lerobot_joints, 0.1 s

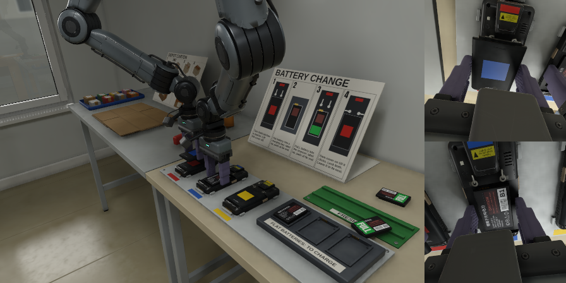R joints 11 7 -82 68 -25 -60 93, 166 37 26, 0 0 -100, 19 -98 0, 58. L joints -30 19 -29 96 1 -61 44, 150 172 57, 0 0 -100, 17 -98 0, 66. Torso joints 727. Base. Camera -158 -709 489, 36 85 -40, 90 -42 -8
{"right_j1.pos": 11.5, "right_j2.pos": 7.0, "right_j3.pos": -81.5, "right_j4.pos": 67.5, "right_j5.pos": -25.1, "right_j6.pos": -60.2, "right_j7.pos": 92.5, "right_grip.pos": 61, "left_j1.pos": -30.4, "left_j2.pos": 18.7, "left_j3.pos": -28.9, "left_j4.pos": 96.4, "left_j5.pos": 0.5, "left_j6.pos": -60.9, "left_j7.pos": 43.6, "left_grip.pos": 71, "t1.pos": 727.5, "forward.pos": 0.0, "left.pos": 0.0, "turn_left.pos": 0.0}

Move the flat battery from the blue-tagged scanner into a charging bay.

{"right_j1.pos": 11.5, "right_j2.pos": 7.0, "right_j3.pos": -81.5, "right_j4.pos": 67.5, "right_j5.pos": -25.1, "right_j6.pos": -60.2, "right_j7.pos": 92.5, "right_grip.pos": 37, "left_j1.pos": -30.4, "left_j2.pos": 18.7, "left_j3.pos": -28.9, "left_j4.pos": 96.4, "left_j5.pos": 0.5, "left_j6.pos": -60.9, "left_j7.pos": 43.6, "left_grip.pos": 60, "t1.pos": 727.5, "forward.pos": 0.0, "left.pos": 0.1, "turn_left.pos": 0.0}
